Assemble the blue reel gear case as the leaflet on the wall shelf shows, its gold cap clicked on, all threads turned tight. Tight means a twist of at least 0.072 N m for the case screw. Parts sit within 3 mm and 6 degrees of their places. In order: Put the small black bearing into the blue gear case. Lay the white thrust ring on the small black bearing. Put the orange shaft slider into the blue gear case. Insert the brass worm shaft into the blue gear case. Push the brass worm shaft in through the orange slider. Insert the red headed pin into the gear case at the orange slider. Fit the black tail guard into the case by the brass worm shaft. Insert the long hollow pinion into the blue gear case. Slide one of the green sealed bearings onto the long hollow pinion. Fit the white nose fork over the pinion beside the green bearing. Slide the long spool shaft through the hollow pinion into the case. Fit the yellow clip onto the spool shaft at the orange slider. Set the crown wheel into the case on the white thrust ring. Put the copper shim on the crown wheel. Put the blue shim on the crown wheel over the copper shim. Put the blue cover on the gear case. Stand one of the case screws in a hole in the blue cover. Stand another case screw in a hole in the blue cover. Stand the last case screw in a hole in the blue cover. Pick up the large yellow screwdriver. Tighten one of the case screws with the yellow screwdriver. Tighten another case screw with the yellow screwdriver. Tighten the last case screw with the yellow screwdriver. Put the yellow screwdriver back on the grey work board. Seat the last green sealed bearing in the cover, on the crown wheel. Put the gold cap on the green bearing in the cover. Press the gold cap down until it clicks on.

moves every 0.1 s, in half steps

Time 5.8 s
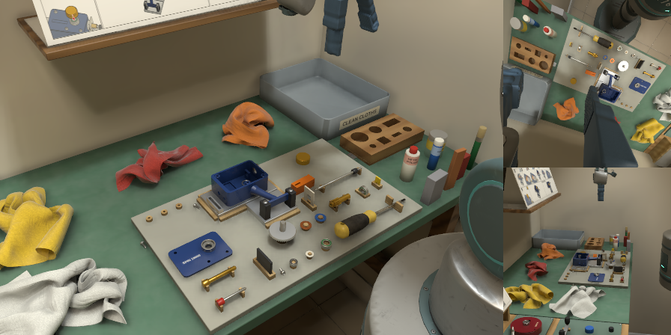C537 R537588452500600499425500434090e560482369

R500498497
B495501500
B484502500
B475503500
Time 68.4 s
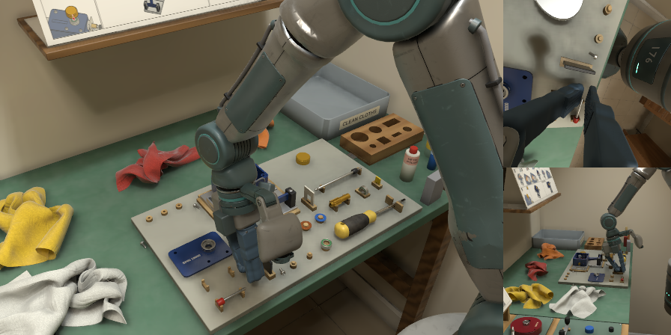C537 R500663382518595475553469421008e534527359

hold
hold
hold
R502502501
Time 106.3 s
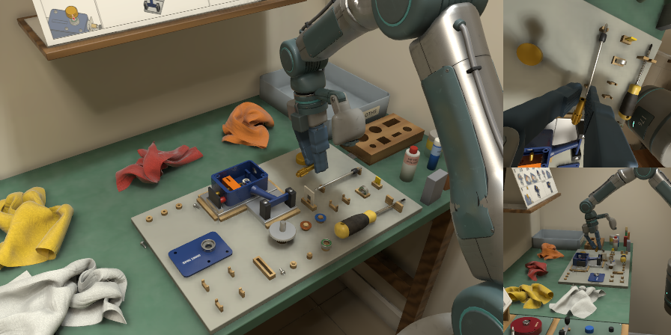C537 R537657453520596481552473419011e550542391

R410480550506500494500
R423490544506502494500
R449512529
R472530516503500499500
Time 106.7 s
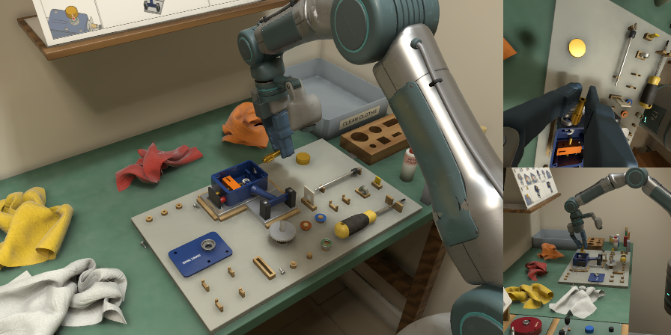C537 R518655464524596484550473417011e540552396

R491532504
R498522499
R500510496
hold
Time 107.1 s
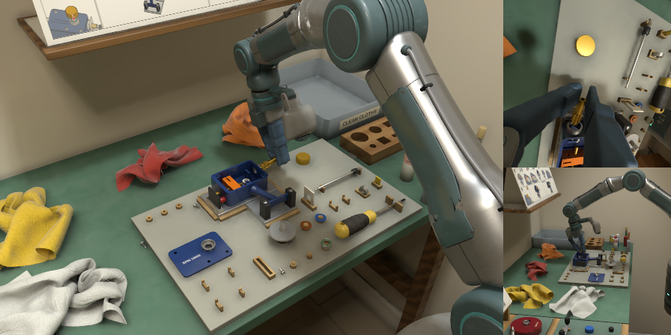C537 R517661464524596485550474417011e539555398

hold
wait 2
R498498496
R493498493
R492498490
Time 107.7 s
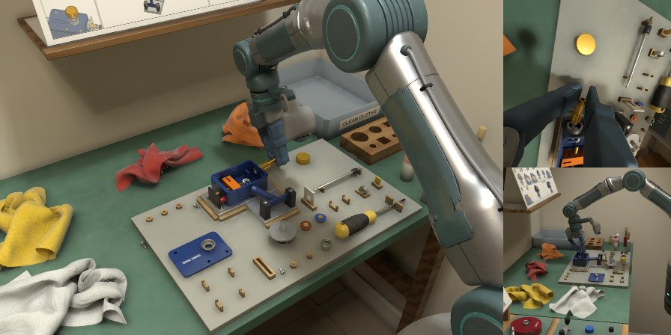C537 R516661464524596485550474417011e538555398

R492498490
hold
R498498496
hold
hold
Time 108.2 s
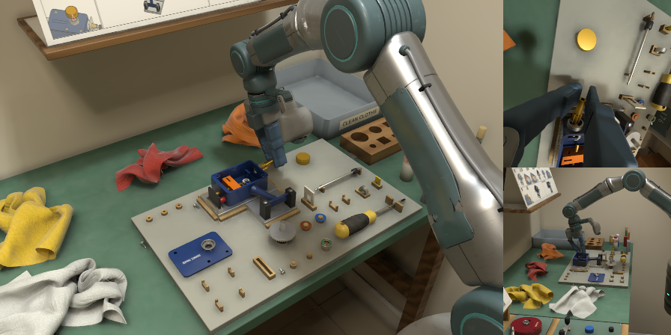C537 R515661463524596485550474417011e538555397

hold
R499496497
R498496496
R496496495
hold
R498498496
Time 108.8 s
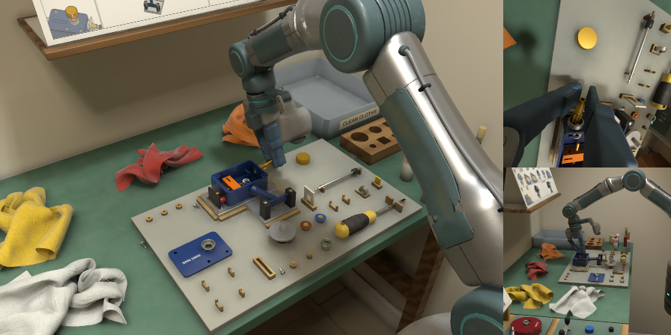C537 R514661463524596485550474417011e537555397

R498498496
R497496493
R497496493
hold
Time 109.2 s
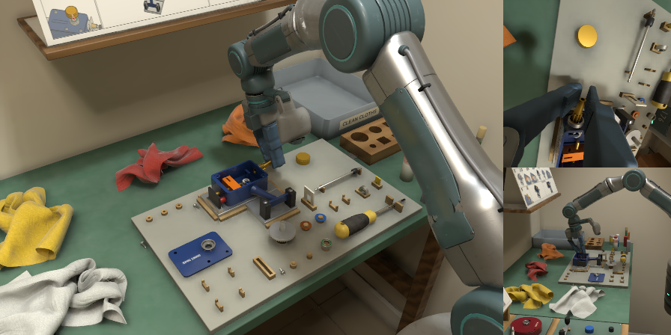C537 R514661462524596485550474417011e537555397

R498498496
R498498496
R496496495
hold
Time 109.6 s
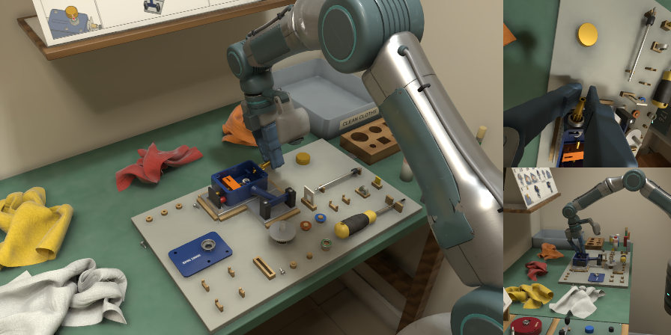C537 R513661462524596485550474417011e537555397

R499498497
R501498498
hold
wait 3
R499496497
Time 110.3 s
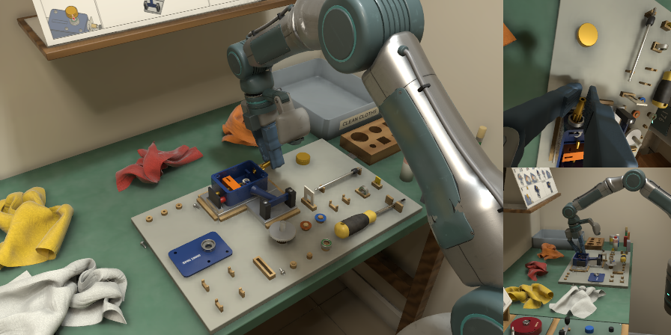C537 R513661462524596485550474417011e537555397

R499494497503498499500
hold
R500492496500500500500
hold
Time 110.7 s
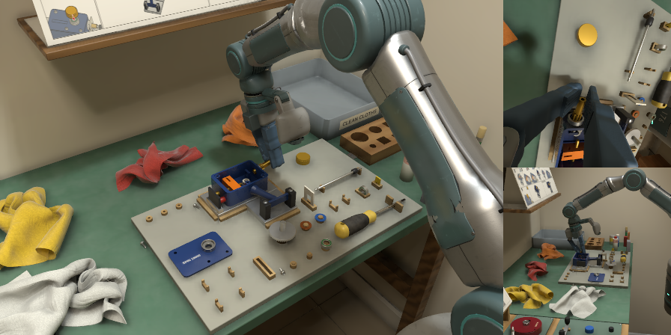C537 R513661462525596486551475418011e537554396

R501494498
hold
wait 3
R498496496
hold
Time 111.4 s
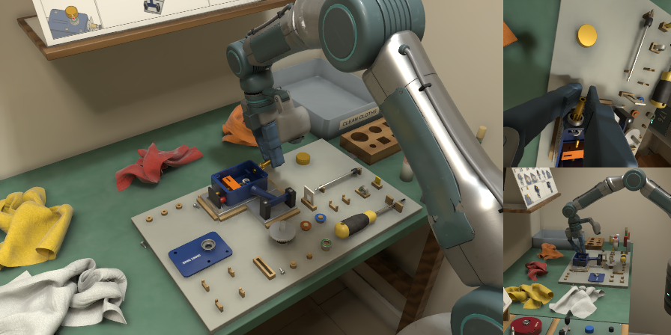C537 R513660462525596485550474418011e537554396

R498498496
R498498496
R496498495
hold
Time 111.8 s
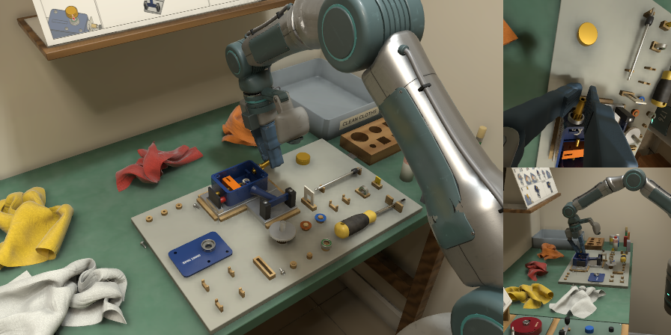C537 R513661462524596485550474418011e537554396

R498498496
R498498496
hold
hold
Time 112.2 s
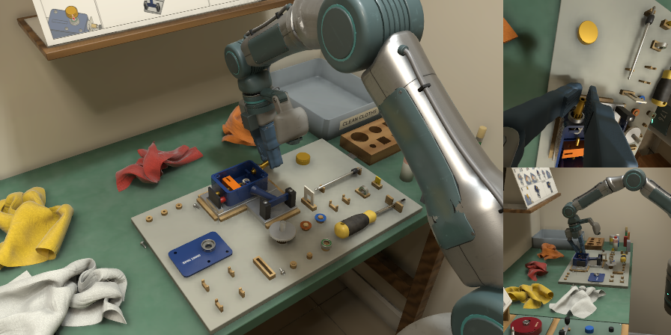C537 R512661461524596485550474418011e536554396

hold
R499498497499500502500
R498500496496500507500
R498502496494500510500
R498502496493500512500
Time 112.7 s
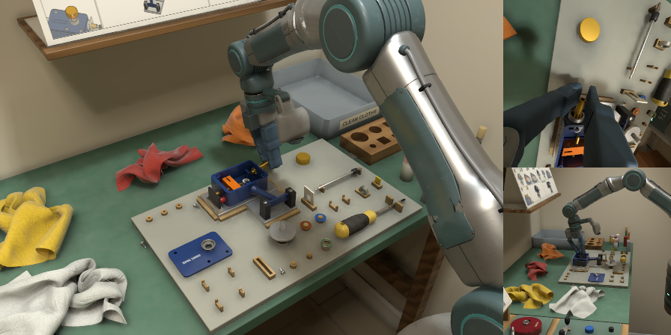C537 R512661461520596482552474418011e537555397

R499504497494500510500
R499504497494502510500
R498504496493502512500
R498502496493500512500
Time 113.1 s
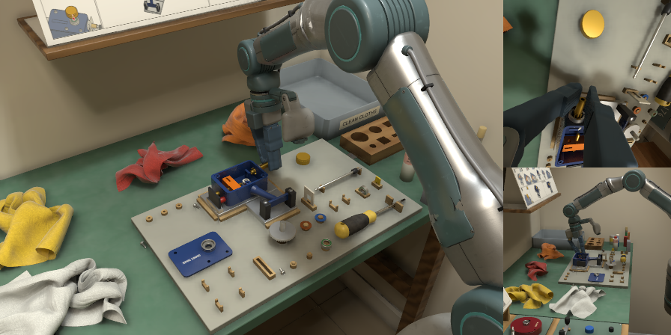C537 R512662461514597478553474419011e540556399

R498502496494500510500
R498502496494500510500
R498502496495500509500
R498500496
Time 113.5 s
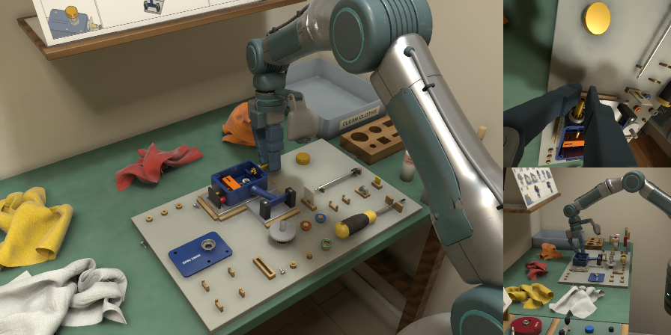C537 R511663461506596473555474421011e541557401

R497498493
R495498492
hold
R498496496
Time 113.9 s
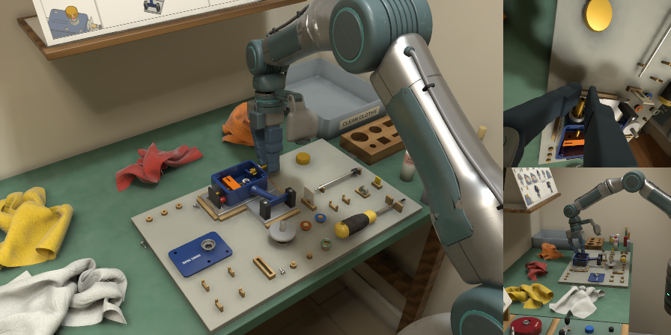C537 R510664460505596472555474421011e541557401

R496496495
hold
R496498495
R496498495
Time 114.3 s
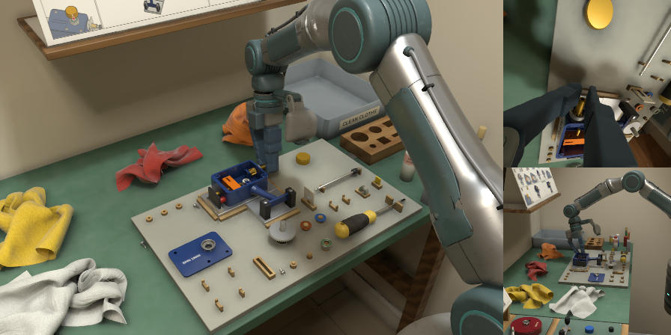C537 R510664460505596472555474421011e541557400

R497498493
R496496495
R496496495
R496496495
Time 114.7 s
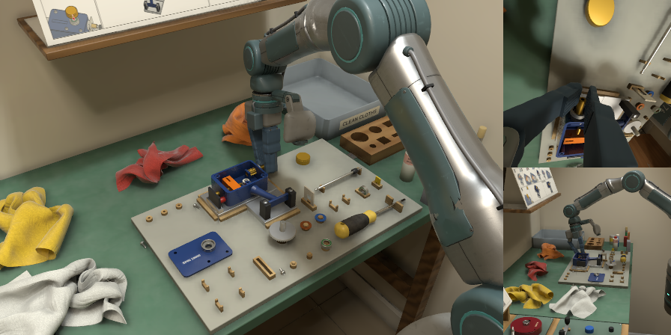C537 R509664459505596472555474421011e541557400

R496498495
R496496495
hold
R499498497
hold
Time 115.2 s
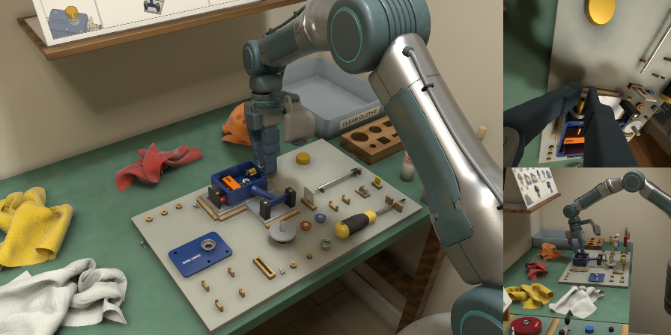C537 R509664459505596472556474421011e540557400

hold
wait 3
R499498497500500500510
R499498497500500500506
hold
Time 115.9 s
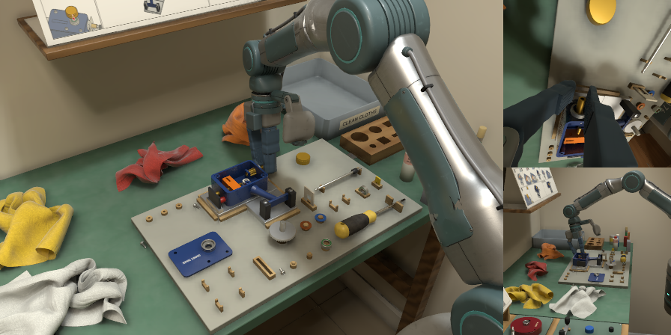C537 R509664459505596472556474421019e540557400

hold
R502496497
hold
R504496498
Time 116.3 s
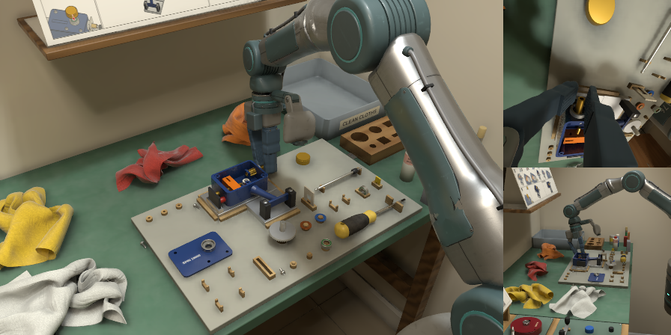C537 R509664459505596472556474421017e540557400

R508496503
R513490506
R515480507
R513474506
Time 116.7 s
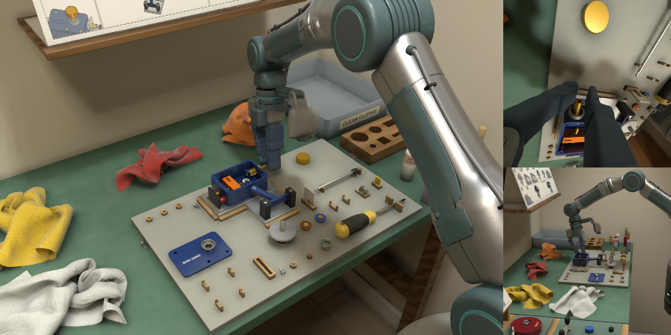C537 R511661460505596472556474421017e542556400

R508474503
R504482500
R501490498
hold
hold
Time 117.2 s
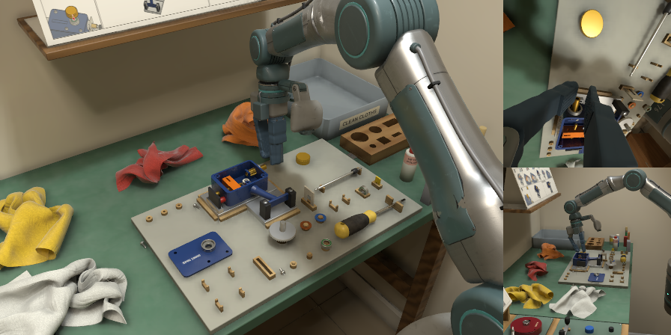C537 R512659461505596472556474421017e543555400

hold
hold
R505492496
R511488493502500501504
R535488486503500499500
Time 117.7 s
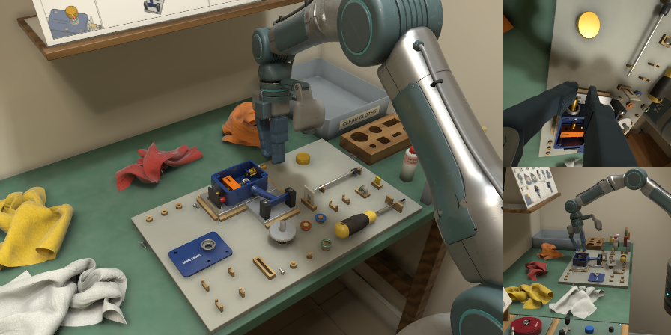C537 R514658460505596473556475421017e543554399

R560492479504500498506
R582496474505500496500
R596502470507500497500
R600506468507500497500
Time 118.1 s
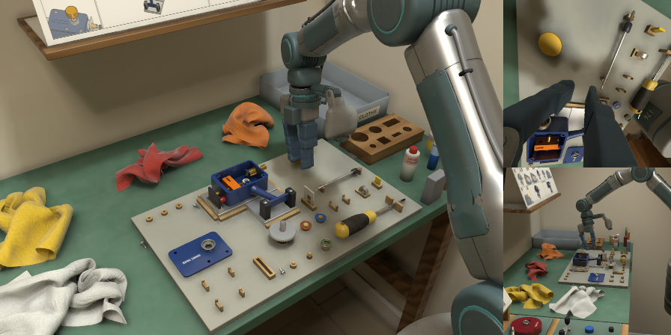C537 R529658456506597476555476420023e551545394

R600506468506500494503
R600506468506500494500
R600506468506498494500
R597506469505498496500
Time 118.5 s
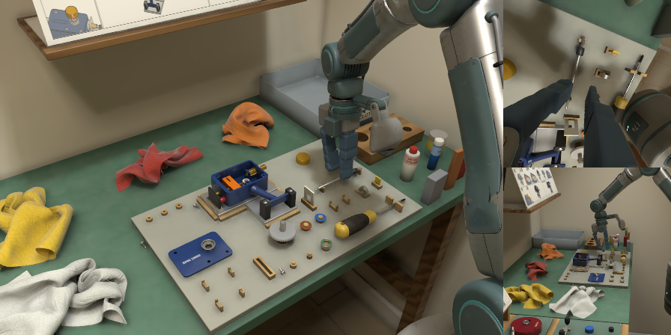C537 R553660449509598481555479419026e561537389

R588506473505500496500
R563506479503500495500
R539504487
R516500494
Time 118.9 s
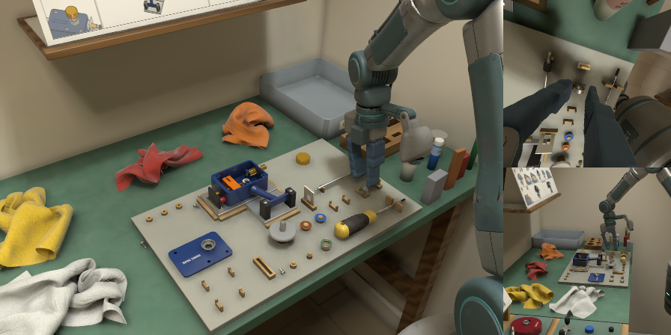C537 R565661445511598482555479419026e567534387

R505498496501500498500
hold
hold
hold
R501502498
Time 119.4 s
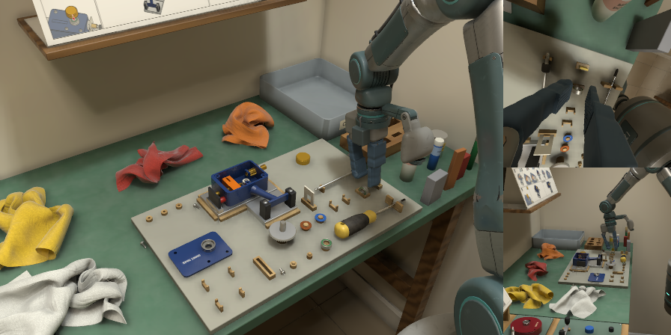C537 R565661445512598483555479419026e567534386

R501508498
R501518498
R501524498
R501524498
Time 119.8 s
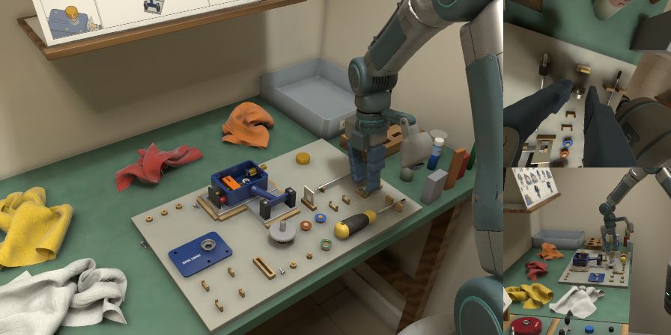C537 R565665445512598483555479419026e567536389

R499518497
R499508497
R499502497
hold
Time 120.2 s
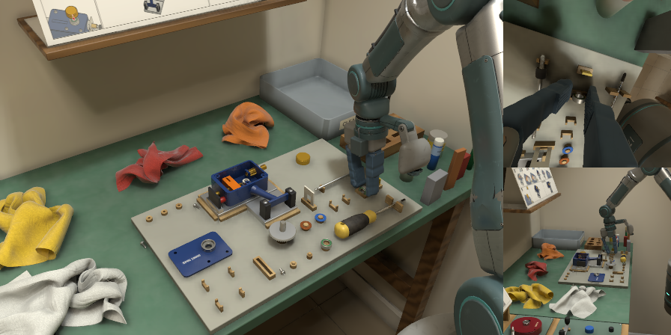C537 R565668445512598483555479419026e567537390

hold
R499496497500500500493
hold
hold
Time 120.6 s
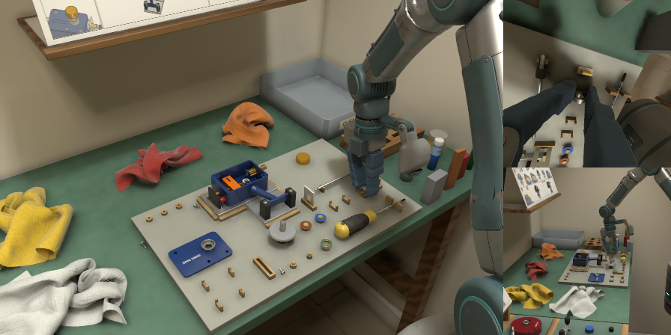C537 R565668445512598483555479419020e567537390

hold
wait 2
R501494498
R498488499
R489476502499500502500
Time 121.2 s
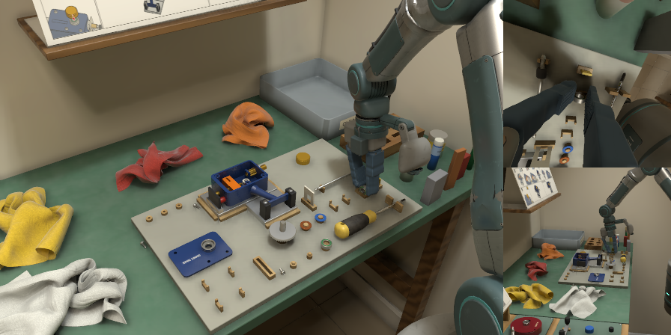C537 R565668446512598482555479419019e567537390

R472468506498500503500
R443466515496500507500
R412470522494500510500
R393476529491500513500
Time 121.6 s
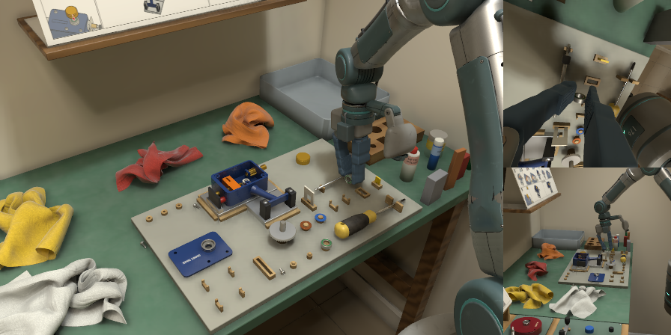C537 R554661449507598479556479420019e563537390

R384478532490500515500
R381478533489500517500
R382480531491500518500
R388484530491500518500
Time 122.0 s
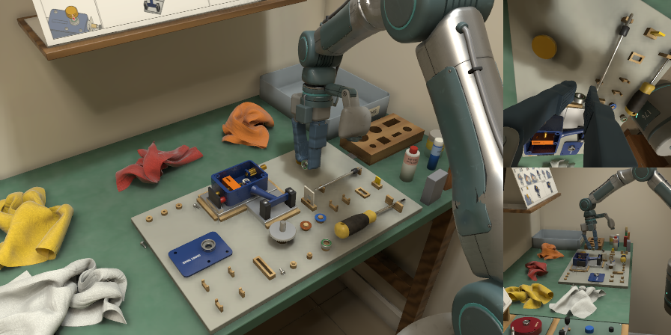C537 R530657456497596472558479421019e554545396

R400492526492500516500
R429512518493500510500
R460528510496502507500
R483530504499502504500
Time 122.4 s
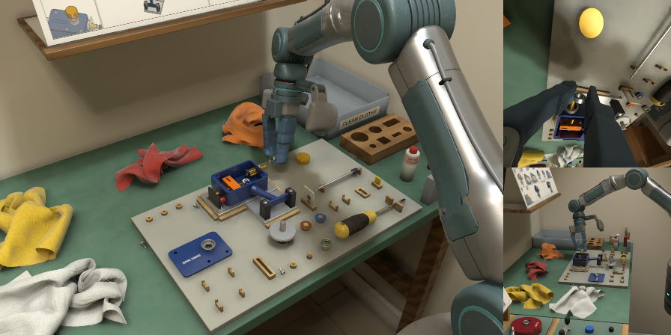C537 R514659461491594467559479422019e548555402

R496522500
R499510497
hold
hold
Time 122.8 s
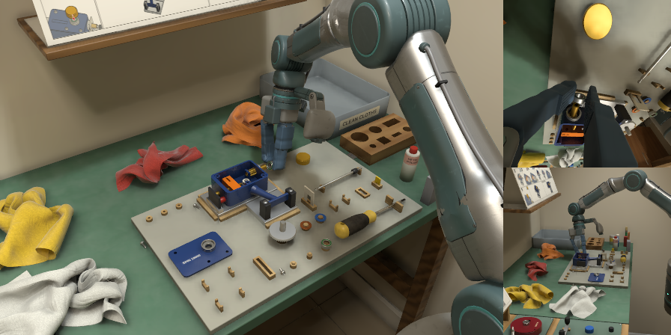C537 R513663461489594467559480422019e548556403

hold
hold
R496498495
R493498493
R489498491501498498500
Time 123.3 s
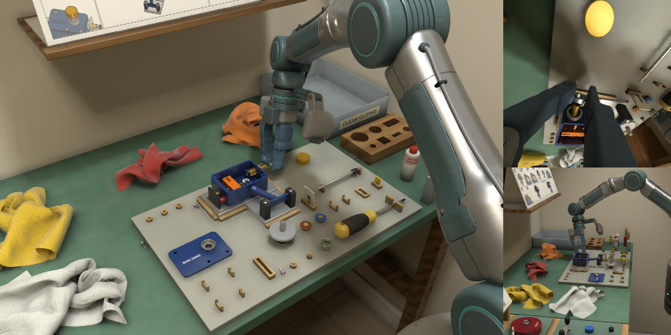C537 R512663461489594468559480422019e548556402

R492498490
R494496491
R496494495
R498494496501500498500
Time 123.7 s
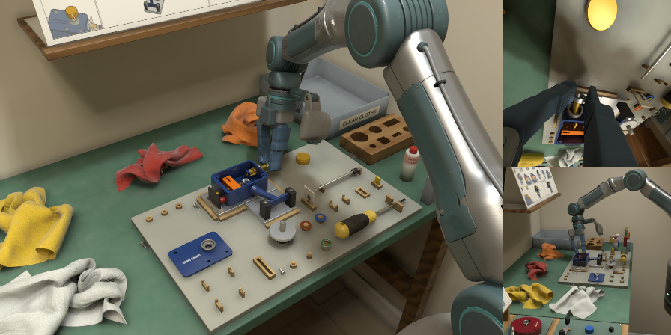C537 R511662460490594468560480422019e547556402

R499494497503500495500
R499492497508500488500
R498492496512500482500
R498494496516500479500
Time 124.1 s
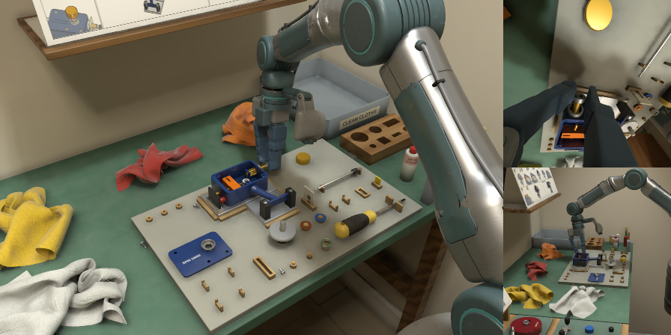C537 R511662459498596472558479421019e544554400

R499494497517500478500
R501494496513500480500
R499496497510500485500
R499496497505500492500
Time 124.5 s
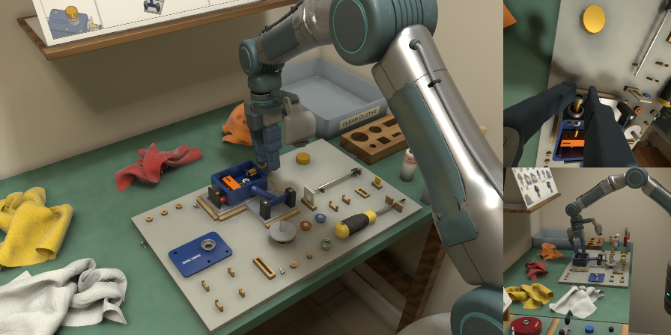C537 R511661459512598482555479419019e540552396

hold
R499496497501500498500
R501498498
hold
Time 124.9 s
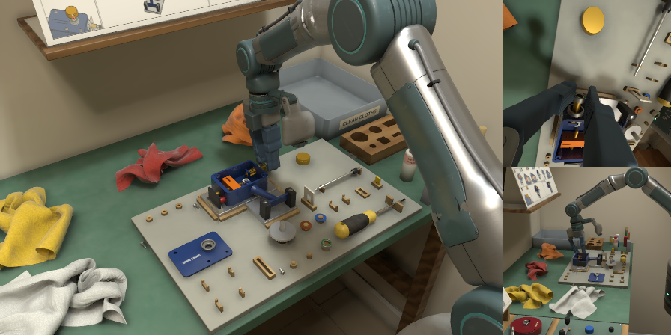C537 R511661459513598483555479419019e540551395

hold
hold
R498496496
hold
R496496495
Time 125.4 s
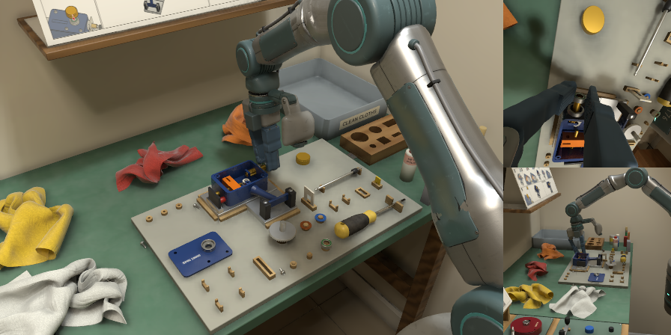C537 R510661459513598483555479419019e539551395

R496498495
R496498495
R496498495
R496496495
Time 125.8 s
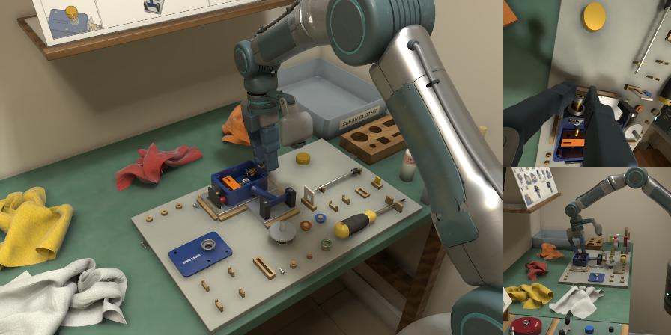C537 R510661459513598483555479419019e539551395

R496496495
R497498493
R497498493
R496496495
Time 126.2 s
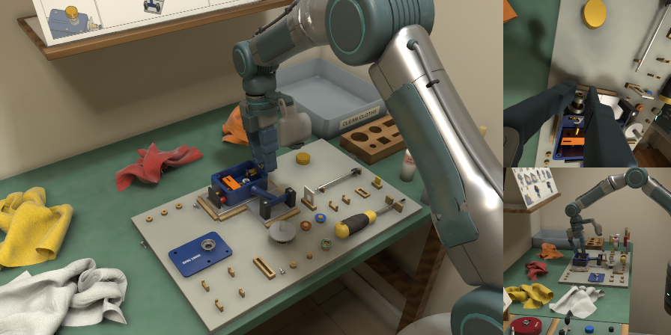C537 R509661458513598483555479419019e539551395

hold
R498498496
R496498495
hold
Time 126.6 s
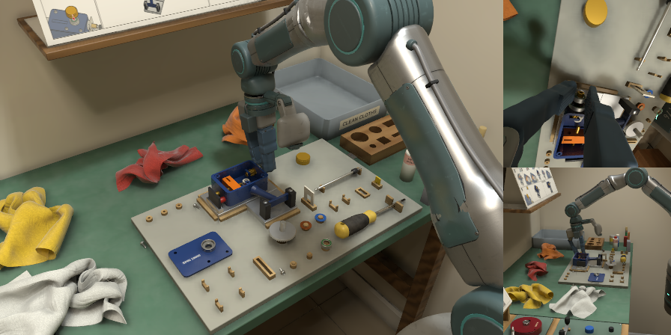C537 R508661458513598483555479419019e538551395

hold
hold
R499498497500500500505
hold
hold
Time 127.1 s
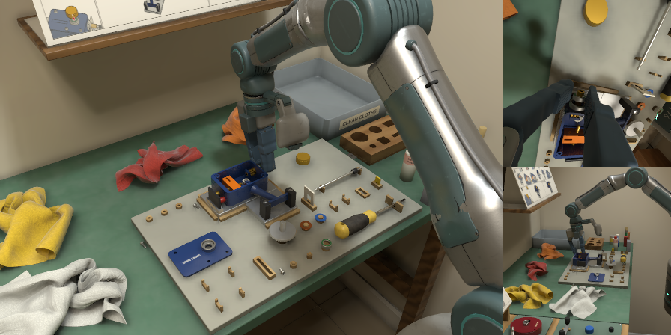C537 R508661457513598483555479419024e538551395

hold
hold
R502496497
R504496498
R509498501502500501500
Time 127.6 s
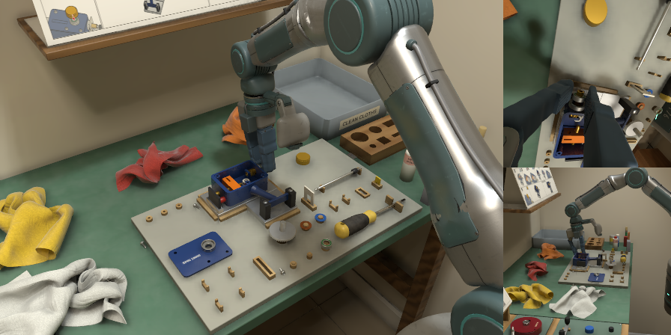C537 R508661457513598483555479419024e538551395

R513498506502502501495
R515500507
R509502504501504503492
R504504500501506503500
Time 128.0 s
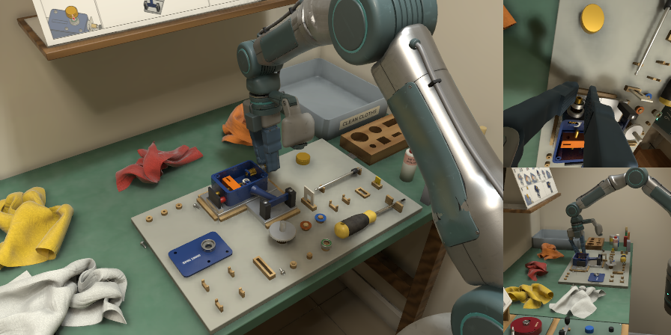C537 R511662459511598483554480418016e540551395

R501502498503506502500
R500504500503506502500
R501502498503506502500
R501502498
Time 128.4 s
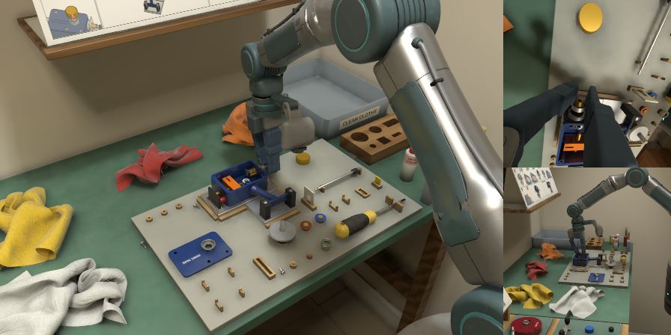C537 R511663459509598484551482416016e541551395

R499500497
hold
hold
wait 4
R497498496
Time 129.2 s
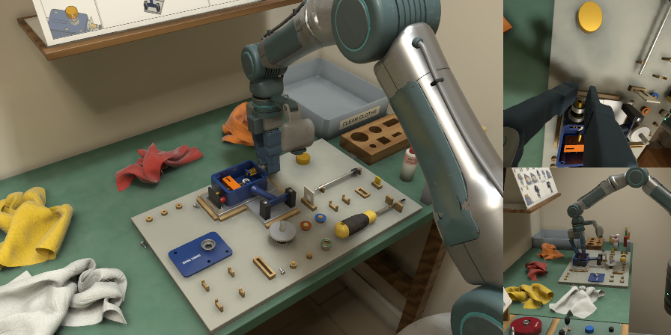C537 R511664459509598485550482415016e541551395

R494498494500502500500
R492496493
R494496494
hold
